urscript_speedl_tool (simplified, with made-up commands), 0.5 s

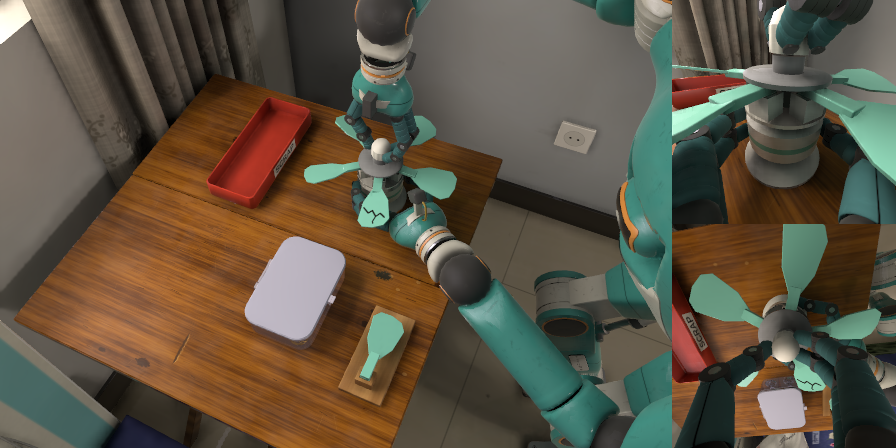R 39 686 619, -1 100 -1, 86 0 -50, 20, tips 0 -19 145, 12 18 146, -12 18 147. L 42 773 614, -47 13 87, 88 0 47, 69, tips 0 43 145, 12 -42 146, -12 -42 147. Base. Camera 1451, -4 82 57, 100 4 0

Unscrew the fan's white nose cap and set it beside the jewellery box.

right: speedl(in_tool([-0.004, 0.000, 0.001, -0.01, 0.00, -2.22]), a=5)
right: rq_move(243)
right: set_thumb([0.000, -0.005, 0.001])
right: set_index([0.000, 0.003, 0.001])
right: set_middle([0.000, 0.003, 0.001])
left: speedl(in_tool([0.000, 0.000, 0.000, 0.00, 0.00, 0.00]), a=5)
left: rq_move(146)
left: set_thumb([0.000, 0.000, 0.000])
left: set_index([0.000, 0.000, 0.000])
left: set_middle([0.000, 0.000, 0.000])
set_base([0.000, 0.000, 0.000])
